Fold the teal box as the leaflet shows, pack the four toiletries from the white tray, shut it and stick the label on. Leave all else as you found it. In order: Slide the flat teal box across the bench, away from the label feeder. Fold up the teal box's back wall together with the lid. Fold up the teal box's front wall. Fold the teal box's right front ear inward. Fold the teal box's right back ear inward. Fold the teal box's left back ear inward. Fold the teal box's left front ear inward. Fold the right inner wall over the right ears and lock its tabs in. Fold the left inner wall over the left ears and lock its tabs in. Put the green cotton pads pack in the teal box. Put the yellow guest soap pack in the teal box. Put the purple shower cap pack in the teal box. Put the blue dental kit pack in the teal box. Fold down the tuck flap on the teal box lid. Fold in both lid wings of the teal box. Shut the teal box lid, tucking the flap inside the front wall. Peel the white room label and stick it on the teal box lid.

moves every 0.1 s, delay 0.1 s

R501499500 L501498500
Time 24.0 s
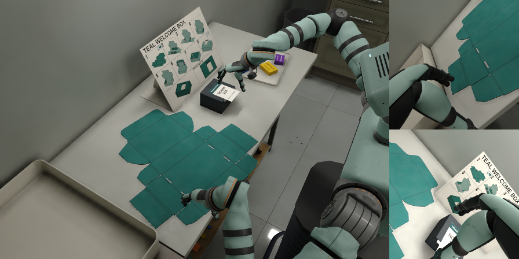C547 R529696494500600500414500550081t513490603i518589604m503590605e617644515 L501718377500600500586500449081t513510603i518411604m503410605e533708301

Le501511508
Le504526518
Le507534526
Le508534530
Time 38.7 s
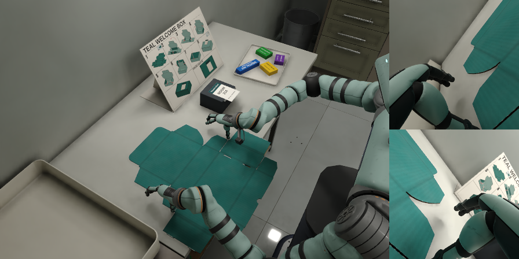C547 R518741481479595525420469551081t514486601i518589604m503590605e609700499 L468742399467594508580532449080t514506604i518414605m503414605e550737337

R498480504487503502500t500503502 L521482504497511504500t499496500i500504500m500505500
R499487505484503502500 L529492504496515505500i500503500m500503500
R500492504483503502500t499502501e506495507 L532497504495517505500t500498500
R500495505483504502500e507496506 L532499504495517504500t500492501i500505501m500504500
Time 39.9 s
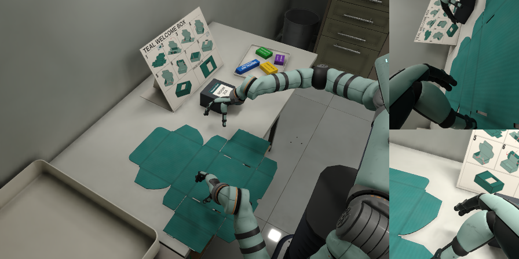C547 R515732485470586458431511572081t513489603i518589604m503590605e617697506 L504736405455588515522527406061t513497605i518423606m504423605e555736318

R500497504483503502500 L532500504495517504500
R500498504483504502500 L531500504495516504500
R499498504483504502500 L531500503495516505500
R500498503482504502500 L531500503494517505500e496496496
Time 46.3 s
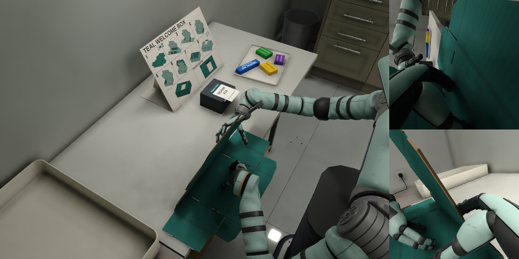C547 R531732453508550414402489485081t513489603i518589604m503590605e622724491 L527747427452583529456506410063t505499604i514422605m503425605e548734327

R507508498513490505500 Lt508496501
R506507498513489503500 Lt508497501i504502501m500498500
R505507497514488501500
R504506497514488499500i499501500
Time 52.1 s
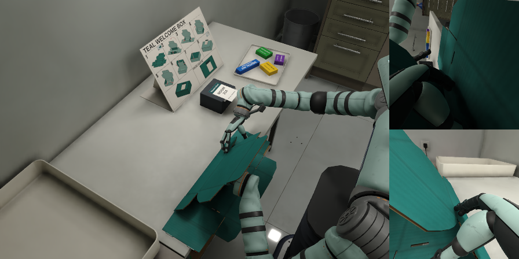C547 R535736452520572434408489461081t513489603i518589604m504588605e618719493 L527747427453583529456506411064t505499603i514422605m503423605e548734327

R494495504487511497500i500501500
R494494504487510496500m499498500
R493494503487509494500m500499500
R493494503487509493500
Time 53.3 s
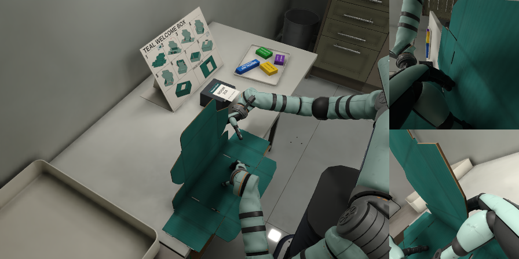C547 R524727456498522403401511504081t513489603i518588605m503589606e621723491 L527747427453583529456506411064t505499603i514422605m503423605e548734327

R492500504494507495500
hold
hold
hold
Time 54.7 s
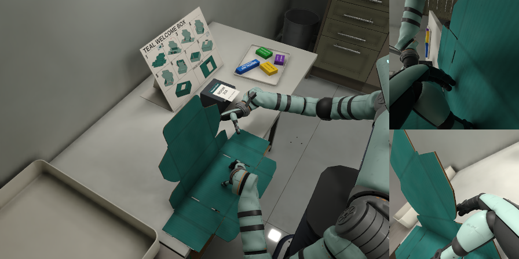C547 R525727466481514403404516521081t513489603i518588605m503590606e629726493 L526747427453584528456505410064t509499604i516422605m503423605e546733327

R540501521500512505500 L487492497494498488500
R547505499501509504500 L485493496492498486500i501499500e481483511
R548507483500507504500 L483495496492499484500
R547509473500506503500 L482496497492499484500
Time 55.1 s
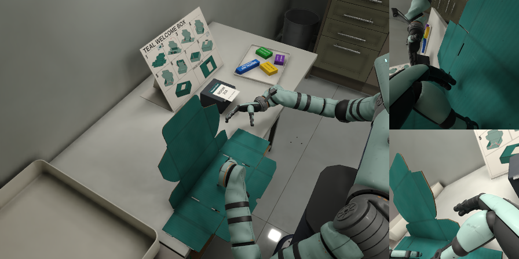C547 R541728477463513408408508538081t513489603i518588605m503590606e651731493 L521744426468593518459504409068t513501605i517421605m503420605e538726331

R546509470500505502500 L482497498491498485500
R546509469499504502500e550510468 L483498498492498486500
R547509469499504503500 L489502498495499490500
R547509469500505503500 L495507498497499495500
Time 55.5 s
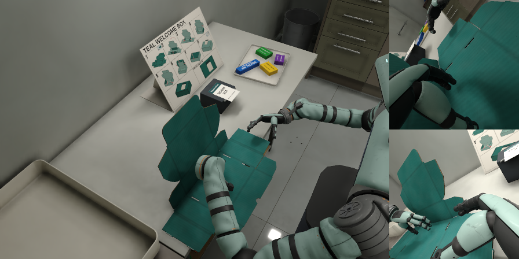C547 R562732465454512412412505547081t513489603i518588605m503590606e675735483 L513743425491599506461502408068t513501605i518420605m503420605e531718336

R546509468500505503500 L498511498499500498500
R545510469499504503500 L500511499
R539517472499503502500 L501507499
R531527475500503501500
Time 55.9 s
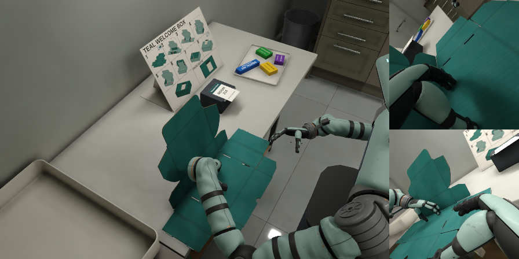C547 R582737453446510416416501554081t513489603i518588605m503590606e697735462 L512746425496600504461502408069t512502605i518420605m503420605e530717337

R517536482500502501500
R504540488
R494537485 Lt502498500
R487530477
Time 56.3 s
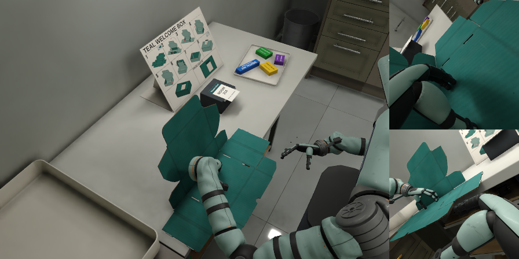C547 R591751445443508418418499557081t513489603i518588605m503590606e701735443 L512747425495600503461501408070t512502604i518420605m503420605e530717338

R479516467e481511479
R472503459e482510487
R469498456e483509497 Lt502497500
R469497456e482510507
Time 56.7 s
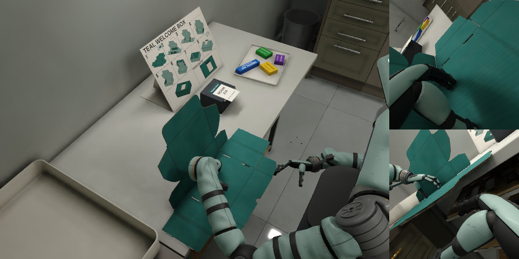C547 R582760431443508418418499557081t513489603i518588605m503590606e693740435 L512747425495600503461501408070t512502604i518420605m504420605e530717338

R469496458e479511515 Lt502497501m500500501
R470496462e475511509
R472495469e474510501
R475491476501499499500e476508494 Lt502497501
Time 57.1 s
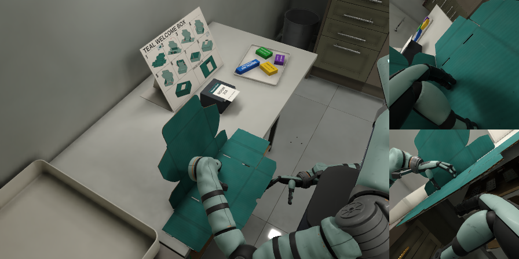C547 R568759413443508418418500557081t513489603i518588605m503590606e684745437 L512747425495600503461501408070t512502604i518420605m504420605e530717338

R486481486503496498500
R498474497506493496500
R502476504509491494500e495499488
R500478507511490494500i500502499e489504510
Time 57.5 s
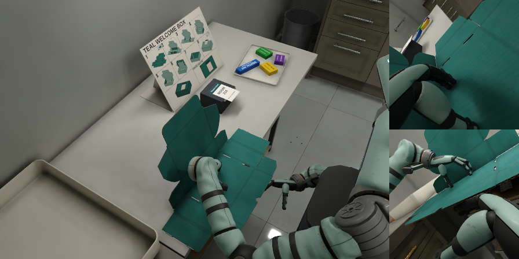C547 R562753406447512416415499553081t513489603i518588605m503590606e678746430 L512746425495600503461501408069t513502604i518420605m504420605e530717338

R498480508513489494500e483507525
R497483508513489494500i501503499e478508535 L500508499
R495484508513489495500e475506543 Lt503497500
R495484508514489496500i501505498e470503547 Lm500501500
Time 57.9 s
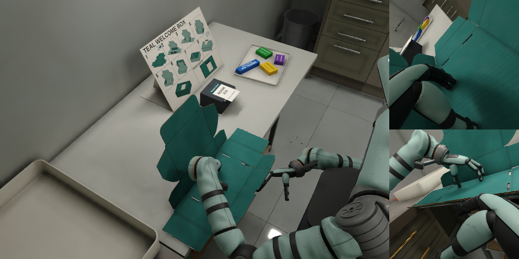C547 R563745409464533413408500538081t513489603i517586605m503590606e671748438 L512746425495600503461501408069t512501605i518420605m503420605e530717338

R493484508514489496500i501504498e466500544
R490484509514489497500i500501500m503502499e462498539
R487483510515489498500m503503498e459494537 L501508498501500499500
R485484512515489499500i500501500m503504498e458490535 L501508498m501501500
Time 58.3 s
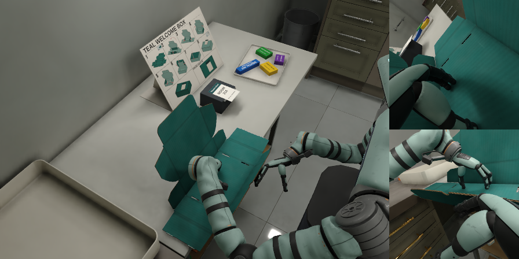C547 R560740413480552417403500524081t513489603i518588604m501587607e658749456 L512746425495600503462500408069t512502604i518420605m502420605e530717338

R481488514516492502500m503505498 Lt504497501
R478493515517494504500m502505498
R478499515517495506500m501505498 Lm502501500
R479504515515497507500 Lt505497501
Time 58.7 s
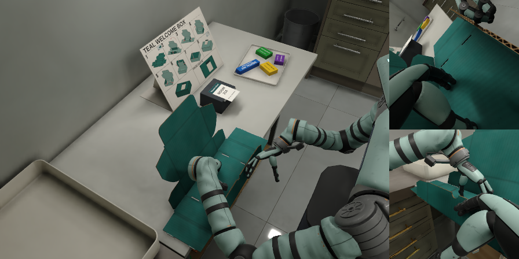C547 R553736419488570430401495512081t513489603i518589604m505589605e641744468 L512747425495600503462501408069t512501604i518420605m503420605e530717338

R481508513513498508500
R485509510511499508500m499506499 Lm501501501
R492506505506500505500
R497503502m498509499 Lt506497501
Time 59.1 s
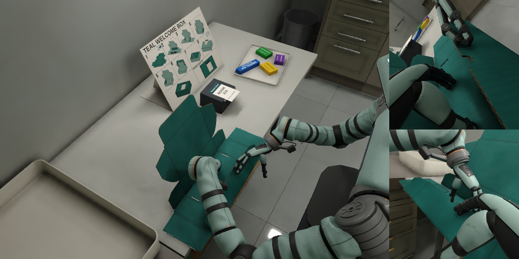C547 R545739425481581444402481506081t513489603i518588605m507586605e637742471 L512747425495600502462500408069t512501604i518420605m504420605e530717338

Rm497510499
R499501500499501498500m496511499
R506495495494501494500m495512499 Lt507498501
R514490490489501491500m494512499
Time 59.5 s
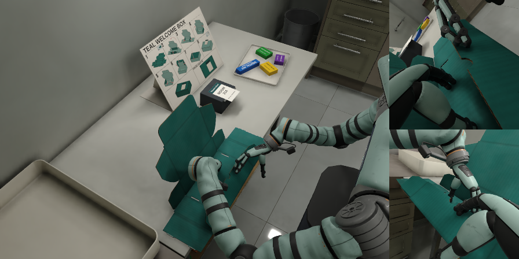C547 R544739425480581446402480506081t513489603i518588605m508585605e637742471 L512746425495600503461501408068t511501605i518420605m504420605e530717338

R519491487486502491500m494509498 Lt507498501
R522494485484503492500m495505499 Lt507497500
R523499483483503494500m496501499e524511483 Lm499501500
R522504483483504496500m498499500
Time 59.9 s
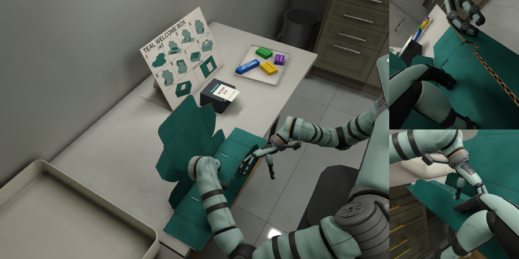C547 R552736420487571431401493511081t513489603i518588605m502597604e641744469 L512746425495600503461501408069t512501605i518420605m504420605e530717338

R519509485484507498500m499497500 Lt508497500
R515512487485509501500m500496501
R511512489486509503500m503495501 Lt508497501m499501501
R508512490487510504500m503495501e533501476
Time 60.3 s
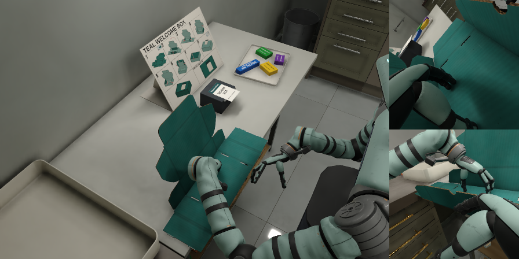C547 R560739413481553418402499522081t513489603i518588605m500595604e657749457 L512747425495600503461501408069t512501604i518420605m504420605e530717338

R505512491487510504500m503497501e529498484
R504511493488509504500e524498485 Lt509498501
R502506496493506502500e514499489
Re504500495
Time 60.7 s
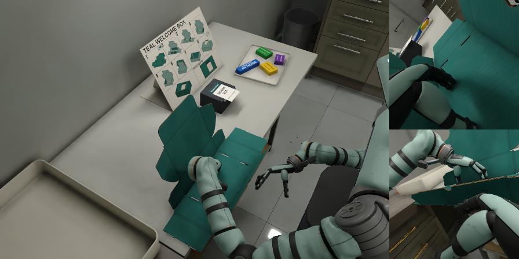C547 R562744409466535413407499536081t513489603i518588605m503590605e670748448 L512746425495600503461501408069t512501605i518420605m504420605e530717338

hold
R500500500500500500500
hold
Lt510498500
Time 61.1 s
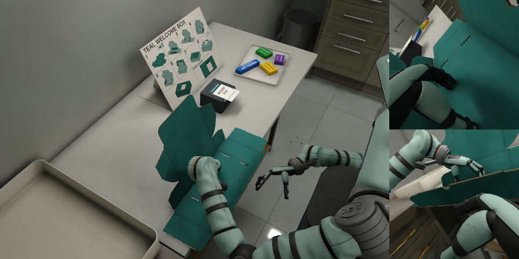C547 R562744409464533413408500538081t513489603i518588605m503590605e671748447 L512746425495600503461501408069t512501605i518420605m504420605e530717338

Lm499500500
hold
R500498499
hold
R501498499 Lt510498500
hold
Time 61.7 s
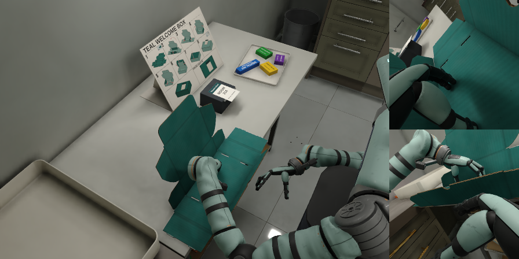C547 R562744409464533413408500538081t513489603i518588605m503590605e671748447 L512746425495600503461501408069t512501604i518420605m503420605e530717338

R500499499
hold
R503499507502499500500 Lt510498501
R510500522506496500500
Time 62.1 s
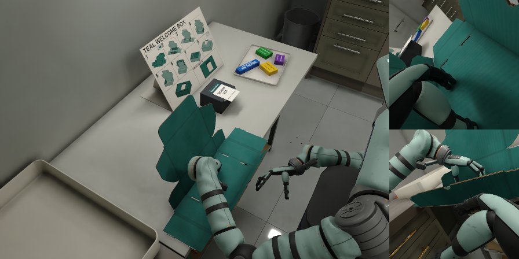C547 R562744409464533413408500538081t513489603i518588605m503590605e671748446 L512747425495600503461501408069t513501604i518420605m503420605e530717338

R514501532509495500500
R516502534510494500500
R516501533511494501500
R515501533511494500500 Lm499500501
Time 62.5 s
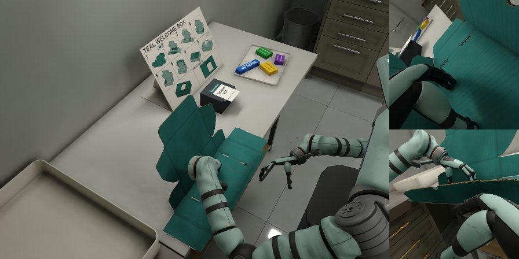C547 R568745421470543415405495531081t513489603i518588605m503590605e674745463 L512746425495600503461500408069t513502605i518420605m503420605e530717338

R515501533510494500500e511478539
R515502533510495500500e512476535
R508499532509496500500e506476533
R497494531506497500500e495480530
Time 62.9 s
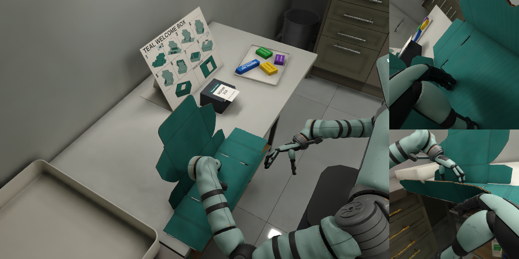C547 R575747436476557421403491522081t513489603i518588605m503590605e679735481 L512746425495600503461501408069t513502605i518420605m503421605e530717338

R485490526503498500500 Lt509497500
R475487519 Lm500499501
R468486510
R465487500 Lt508497500
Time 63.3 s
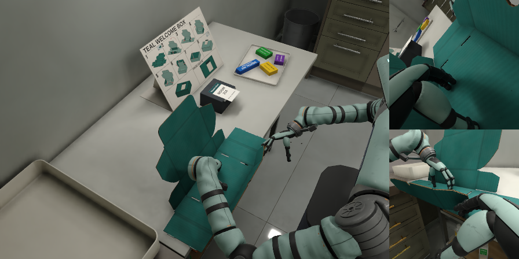C547 R570743448479561424402489518081t513489603i518588605m503589606e673728492 L512746425495600503461501408069t514502604i518420605m503421605e530717338

R467490489 Lm500499500
R471493480i500503499 Lt507497500
R478497471e472516483
R488501465i500503499e481519476
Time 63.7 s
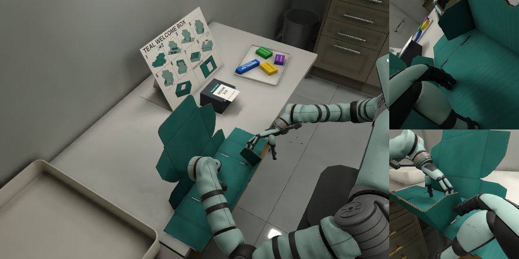C547 R557740446479561423402490518081t513489603i518587605m503590606e657731493 L512746425495600503461501408069t514502604i518420605m504420605e530717338

R498504466 Lt506496501
R505506471i501502499 Lm499499501
R506505480 Lt505496501
R504502491
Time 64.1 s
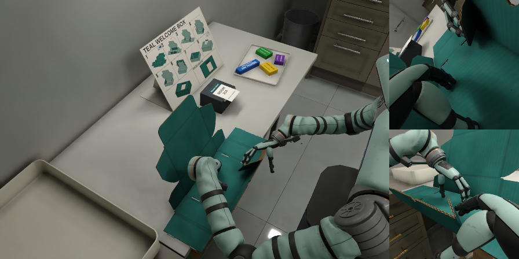C547 R553741431479561424402489519081t513489603i517590604m503590606e653738483 L512746425495600503461501408069t514502604i518420605m504420605e530717338

R501500498
hold
Lt505497501
Ri500504499
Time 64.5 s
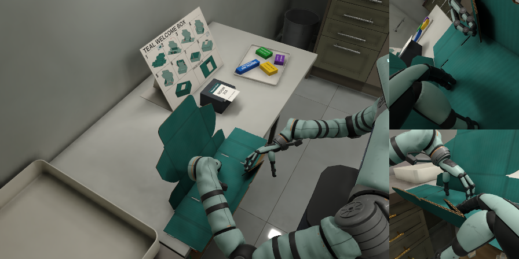C547 R554742429479561424402489519081t513489603i518588605m503590606e653739481 L512746425495600503461501408069t514501604i518420605m503420605e530717338

hold
hold
Lt504497500m500499500
Ri500499501
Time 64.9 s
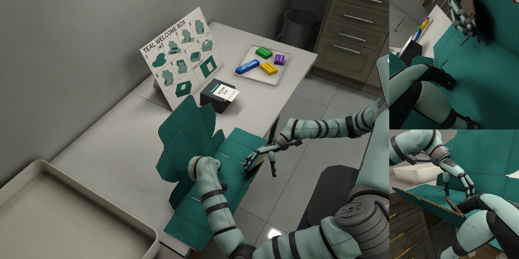C547 R554742429479561424402489518081t513489603i518591603m503590605e653739481 L512746425495600503461501408069t514501605i518420605m503420605e530717338

Ri500498501m500499500
hold
hold
Lt503496501
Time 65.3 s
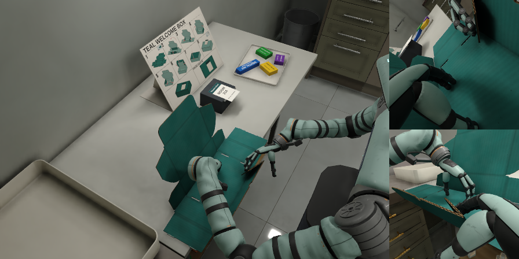C547 R554742429479561424402489518081t513489603i518590604m503590605e653739481 L512747425495600503461501408069t514501604i518420605m503420605e530717338

hold
Ri500499500
hold
hold
hold
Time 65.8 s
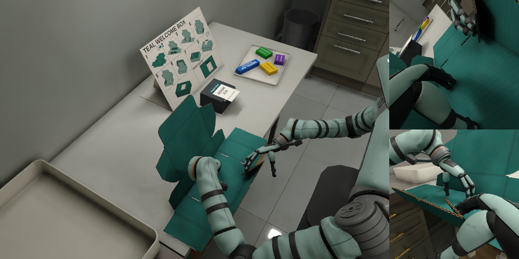C547 R554742429479561424402489518081t513489603i518589604m503590605e653739481 L512746425495600503461501408069t513501604i518420605m503420605e530717338

Ri500499501
R498497506 Lt503496501
R494493519
R495492529i500499500
R501493532
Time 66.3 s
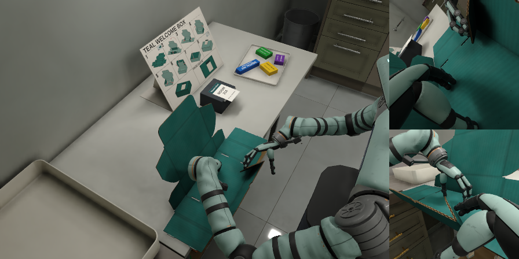C547 R553741432479561424402489518081t513489603i518589604m503589605e652737484 L512746425495600503461500408069t513501605i518420605m503420605e530717338

R510496531 Lt502497500
R518499527i500501500e524487514
R517500519
R508500508 Lt502496501
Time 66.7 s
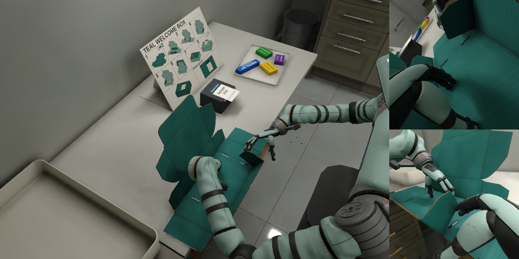C547 R557739446479561424402489518081t513489603i518589604m503589605e659730493 L512747425495600503462501408069t513502604i518420605m503420605e530717338

hold
hold
Lt502496501
Lm501499501
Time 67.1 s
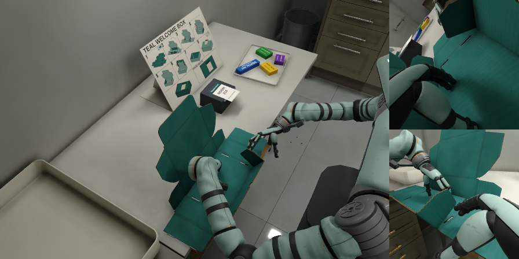C547 R559740448479561424402489518081t513489603i518589604m503589605e662729494 L512746425495600503462501408069t513502605i518420605m503420605e530717338

R500498503t500503501i500497501m500497500
R503493521497503498500t500508501i500492501m500492500
R504489539495506495500t500511501i500489501m500488500
R490492542494506495500t500512501i500488500m500488500
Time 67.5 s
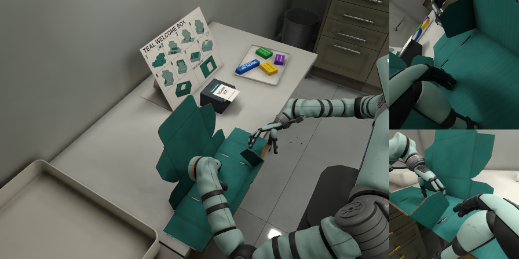C547 R560738455478559423403492522077t513494604i518583606m503584605e663727496 L512746425495600503462501408069t513501605i518420605m503420605e530717338

R473498539494506495500t500512500i500489500m500488500
R463502535495506496500t500512500i500489500m500488500e468499504 Lt501496500
R459503531496506496500t500511500i500488500m500488500e463501500
R458504529496506496500t500511500i500490500m500493500
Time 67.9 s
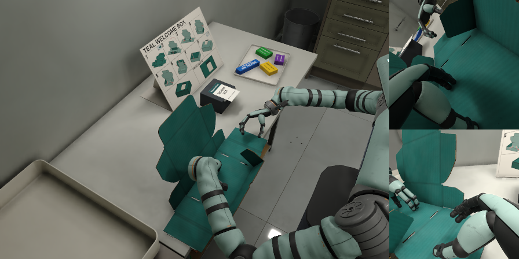C547 R548737472475554420405501530048t513509605i518569606m503569605e656722501 L512746425495600503462501408069t513502605i518420605m504420605e530717338

R458505528496505496500t500510499i500494499m500497499 Lm500499500
R457506522496505497500t500499500i500498500m500498500
R459506511497505497500t500501500i500499500m500497500
R467506491t501511498i500492499m500496499
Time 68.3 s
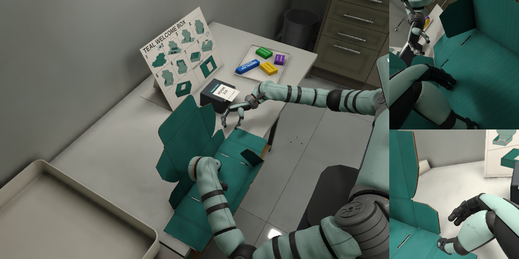C547 R529740483472549418407509536034t513516604i518562605m503563605e638721500 L512747425495600503462501408069t513502604i518420605m503420605e530717337

R478505474t500502500i500499500m500498500
R496500469
R512495471
R521492473i500502500 Lt500495501
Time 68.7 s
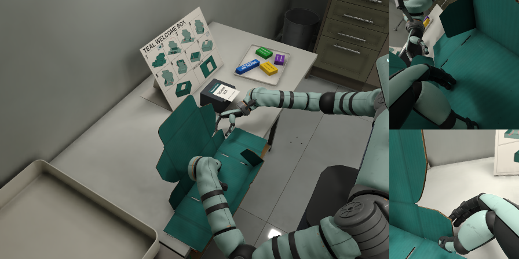C547 R523741473471550418408510538028t513519604i518560605m503561605e630722497 L512747425495600503462501408069t513501604i518420605m503420605e530717338

R521491472
R513492468
R503494464
R491497464
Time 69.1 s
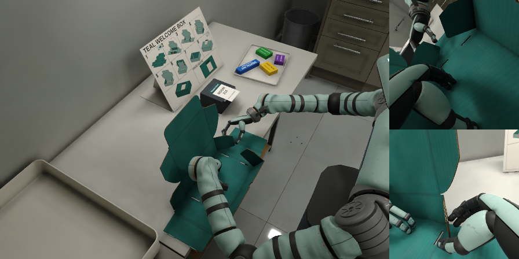C547 R531738460471550418408510539031t513518605i518561605m503561605e637724498 L512747425495600503462501408069t513502604i518420605m503420605e530717337

R482500468
R478501473
R478503479 Lm501499500
R486501489m500501500 Lm501499501
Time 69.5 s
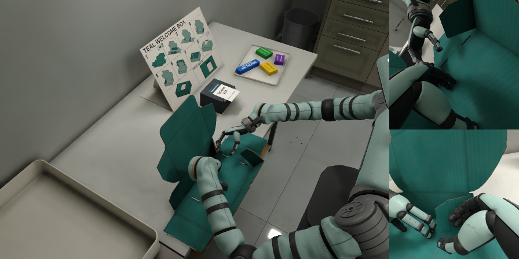C547 R523738447472550418408510538030t513518605i518561605m503560605e629726492 L512746425495600503462501408069t513501604i518420605m503420605e530717338

R495500496
Lm501500501
hold
hold
Rm500501500
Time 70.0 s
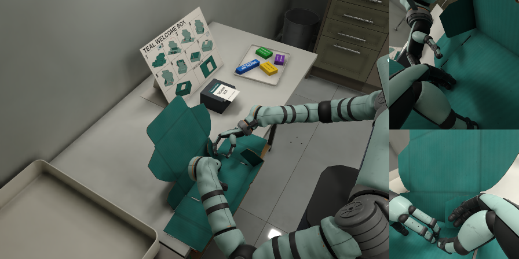C547 R521738445471550418408510538030t513518605i518561605m503560605e626727490 L512746425495600503462501408069t513501604i518420605m503420605e530717337

hold
Rm500502501
hold
Lm501500500
hold
Rm500501500
